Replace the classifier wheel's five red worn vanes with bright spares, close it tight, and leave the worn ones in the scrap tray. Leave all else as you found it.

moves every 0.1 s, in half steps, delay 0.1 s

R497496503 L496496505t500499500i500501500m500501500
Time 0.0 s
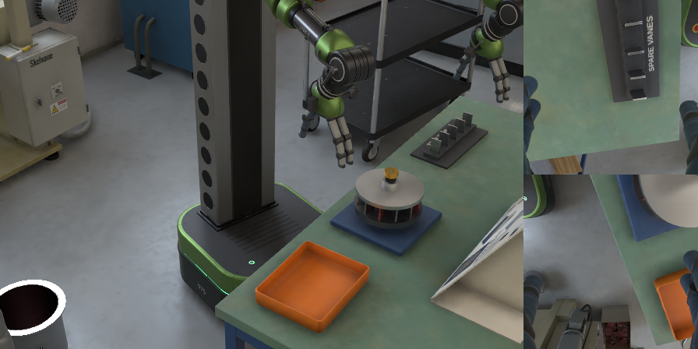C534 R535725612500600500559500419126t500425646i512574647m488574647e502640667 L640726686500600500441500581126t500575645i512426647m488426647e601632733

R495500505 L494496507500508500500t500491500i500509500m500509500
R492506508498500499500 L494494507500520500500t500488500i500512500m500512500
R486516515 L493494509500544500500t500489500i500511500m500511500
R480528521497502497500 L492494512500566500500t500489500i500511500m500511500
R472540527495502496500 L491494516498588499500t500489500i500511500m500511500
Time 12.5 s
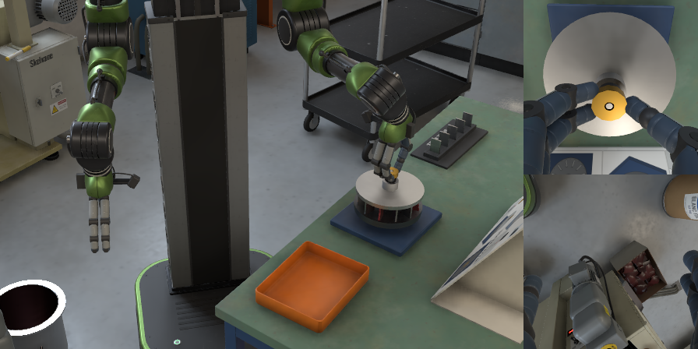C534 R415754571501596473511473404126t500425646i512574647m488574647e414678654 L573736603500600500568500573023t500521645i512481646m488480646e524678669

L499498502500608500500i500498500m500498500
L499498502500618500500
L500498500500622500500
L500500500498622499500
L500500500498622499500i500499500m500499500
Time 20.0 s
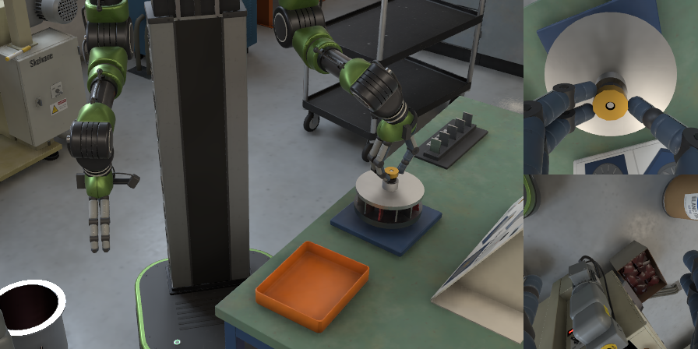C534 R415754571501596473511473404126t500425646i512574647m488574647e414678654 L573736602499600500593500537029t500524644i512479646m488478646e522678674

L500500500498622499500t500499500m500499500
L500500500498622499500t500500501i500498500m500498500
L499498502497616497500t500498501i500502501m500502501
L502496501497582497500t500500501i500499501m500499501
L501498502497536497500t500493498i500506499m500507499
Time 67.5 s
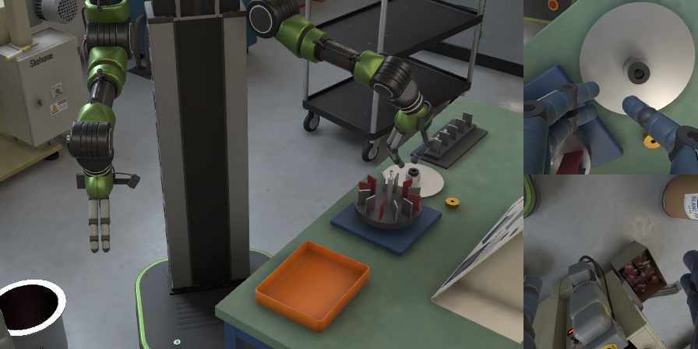C534 R415754571501596473511473404126t500425646i512574647m488574647e414678654 L587750636497600499596504528019t500518645i512482646m488482646e507677686

L406450412498460508500t500496500i500504500m500504500
L411458417498462508500
L419468424498464508500t500501503m500501502
L439484444498474506500t500492497i500507498m500507498
L458498463499482504500t500500501i500501500m500501500
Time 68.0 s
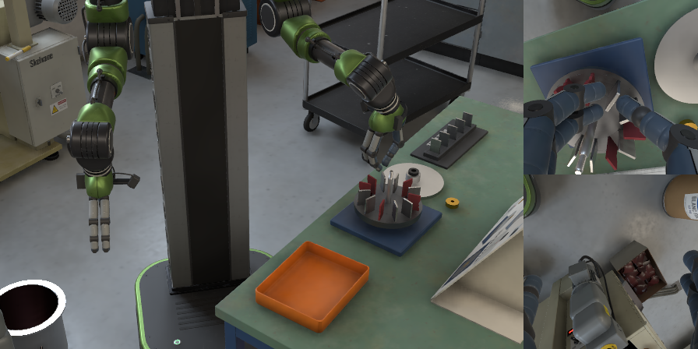C534 R415754571501596473511473404126t500425646i512574647m488574647e414678654 L568741618494600496584507553010t500514645i512487646m488486646e514677687

L478506483
Lt500504502
hold
hold
L501516498499500502500
L502530499
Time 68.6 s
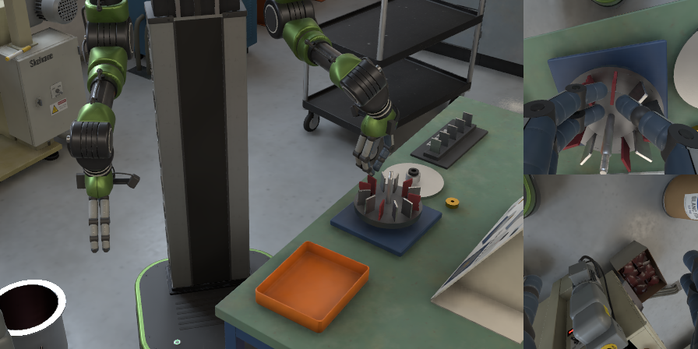C534 R415754571501596473511473404126t500425646i512574647m488574647e414678654 L564741615493600495581509558008t500513645i512488646m488488646e517678685

L502542499
L501540502499498502500t500496500i500503500m500503500
L499528502t500495500i500504500m500504500
Lt500495500
L499504502498500499500t500495500i500504500m500504500
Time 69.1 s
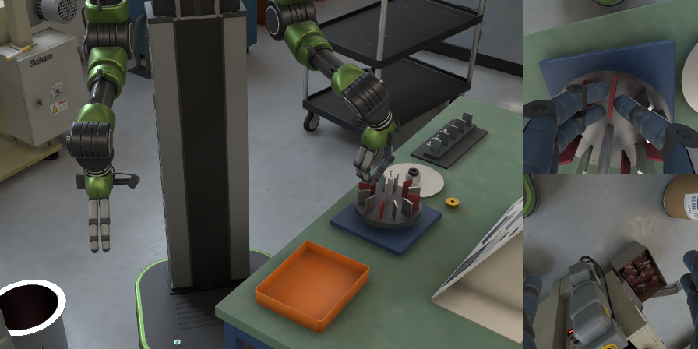C534 R415754571501596473511473404126t500425646i512574647m488574647e414678654 L564749614492600495581510558004t500511646i512490646m488489646e517678684

L499498502t500499499i500501500m500499500
L499486502t500493497i500505498m500504498
L499470502t500488494i500509496m500509496
L499446502t500485492i500512494m500512495
L499430502500502500500
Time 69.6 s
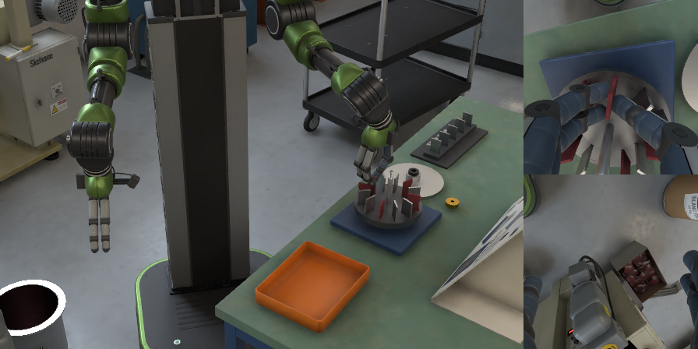C534 R415754571501596473511473404126t500425646i512574647m488574647e414678654 L564747614492599494581510558000t500508645i512491647m488491646e517678684

L497428497498504499500t500486493i500512495m500512495
L492440485494512498500i500512495
L476462458485528496500
L463482430474548491500
L449500401463568484500
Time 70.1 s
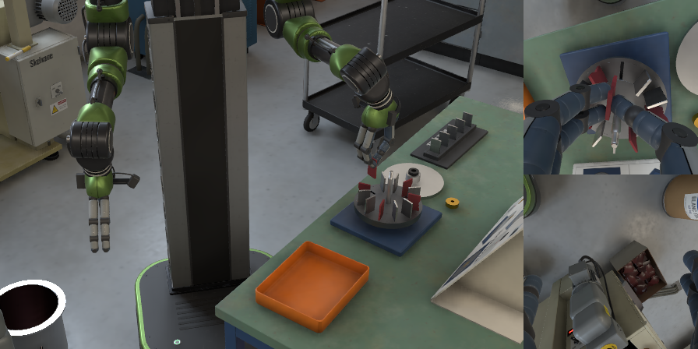C534 R415754571501596473511473404126t500425646i512574647m488574647e414678654 L563734611492599491585511552000t500507645i512492646m488491646e517678686

L440512386456578478500
L434520378454584471500
L431522373451584466500
L432522371453582460500
L431522373454580456500
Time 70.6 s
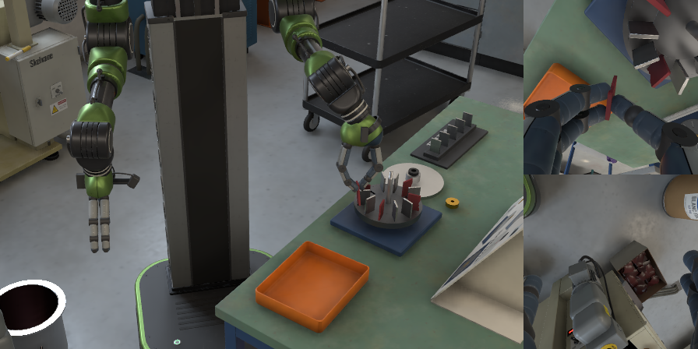C534 R415754571501596473511473404126t500425646i512574647m488574647e414678654 L551736587498594466600501497000t500507644i512492646m488491646e519677691

L433524375455574452500
L436526380458570451500
L442530397463560454500
L447532413470552458500
L457536432476542466500
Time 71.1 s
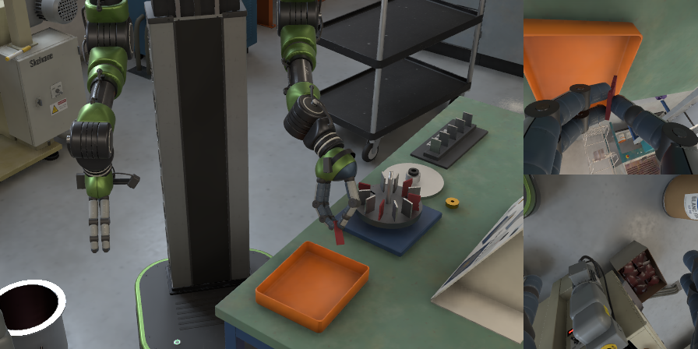C534 R415754571501596473511473404126t500425646i512574647m488574647e414678654 L538741559503579439579461453000t500507644i512492646m488491646e522678684

L469544454484528477500
L482552474489516487500
L491560489
L497562497
L498558501
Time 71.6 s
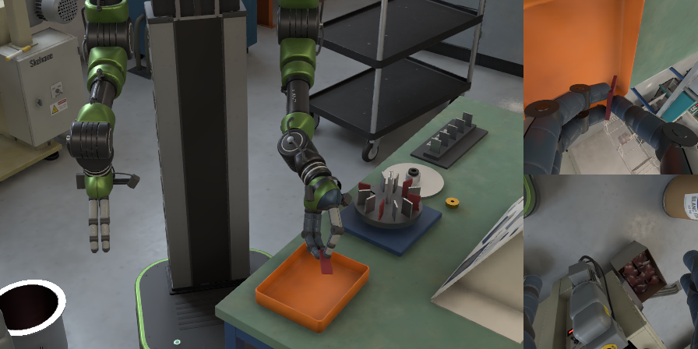C534 R415754571501596473511473404126t500425646i512574647m488574647e414678654 L532751549502571429561443445000t500507644i512492646m488491646e522678673

L499544502500502500500
L499526502
hold
hold
hold
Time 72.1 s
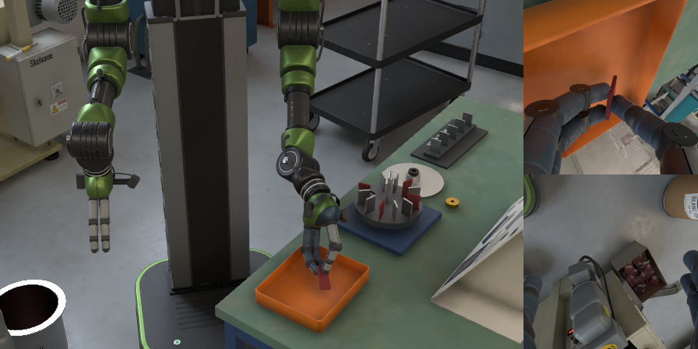C534 R415754571501596473511473404126t500425646i512574647m488574647e414678654 L532760549502571429560442444000t500507644i512492646m488491646e522678666

hold
Lt500487494i500513494
hold
L502498501
hold
L501498502
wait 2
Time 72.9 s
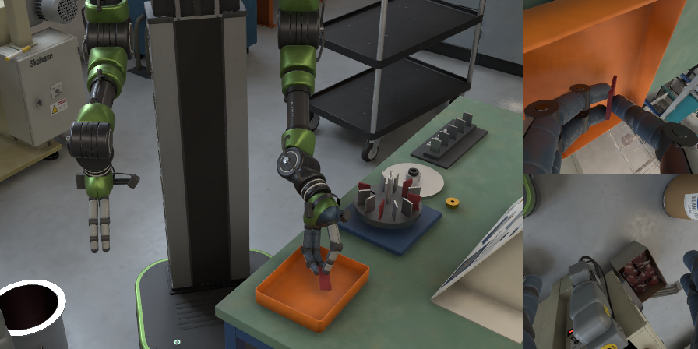C534 R415754571501596473511473404126t500425646i512574647m488574647e414678654 L532760549502571429560443444000t500507645i512492646m488491646e522678666

Lt500488495i500512495m500511495
L499498502500498500500t500495498i500505498m500505498
Lt500501500i500499500m500499500
L499496502t500502500i500498500m500498500
L500484508t500503500i500497500m500497500
L500470515t500503500i500496500m500496500
